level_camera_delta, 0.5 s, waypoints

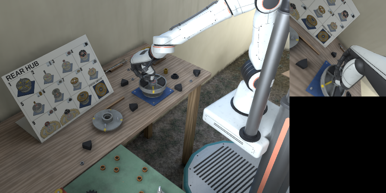R -13 864 1175, 13 98 16, -76 -1 65, 0, tips 25 52 155, 26 80 157, 8 62 105, -14 57 93, -30 55 84. Base. Camera 957, -1 64 77, 100 1 0

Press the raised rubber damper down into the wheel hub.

R499505501489473506500t500505498i501495498m500500497r500500498l500501498 B500500500
